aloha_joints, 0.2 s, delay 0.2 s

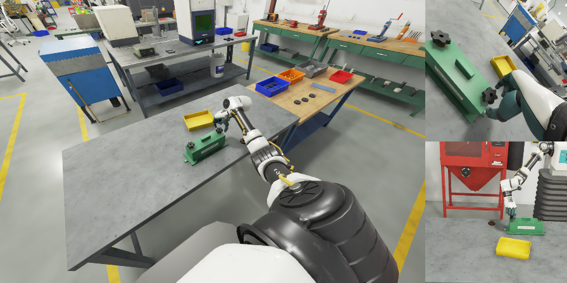R joints 32 35 69 49 -73 -32, 556 -464 121, 0 0 -100, 94 33 0, 33, tips 15 14 124, 15 81 125, 6 44 74, -10 40 66, -21 39 60. Torso joints 457. Base. Head -36 47. Camera 57 -52 708, 55 -39 -74, -58 -81 0
[0.563, 0.616, 1.208, 0.863, -1.276, -0.556, 0.35, 0.015, 0.014, 0.124, 0.015, 0.081, 0.125, 0.006, 0.044, 0.074, -0.010, 0.040, 0.066, -0.021, 0.039, 0.060, 0.457, 0.000, 0.000, 0.000, -0.620, 0.826]

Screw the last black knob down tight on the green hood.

[0.581, 0.608, 1.185, 0.907, -1.310, -0.662, 0.35, 0.015, 0.013, 0.124, 0.015, 0.080, 0.125, 0.006, 0.044, 0.074, -0.010, 0.040, 0.066, -0.021, 0.039, 0.059, 0.457, 0.000, 0.000, 0.000, -0.619, 0.826]
